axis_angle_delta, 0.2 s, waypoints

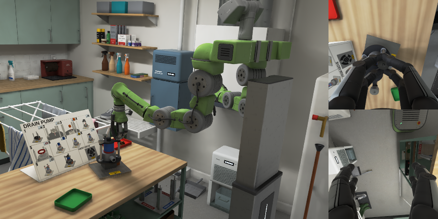R 465 -394 210, 0 0 -100, 0 100 0, 126, tips 18 -74 147, 18 74 147, -18 74 147, -18 -74 147. L 566 262 181, 0 0 -100, -100 0 0, 0, tips 20 2 146, 18 -4 146, -18 -2 145, -18 4 146. Base. Camera -624 1213 759, 65 -71 -26, -73 -68 5

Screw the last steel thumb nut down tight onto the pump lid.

right position: 0.0 0.0 0.0
left position: -0.1 0.1 -0.1; rotation: 0.00 0.00 -1.00 27.5; thumb: -0.2 -0.7 -0.4; index: 0.0 1.4 -0.7; middle: 0.0 1.0 -0.5; ring: 0.0 -1.2 -0.6
base: 0.0 0.0 0.0
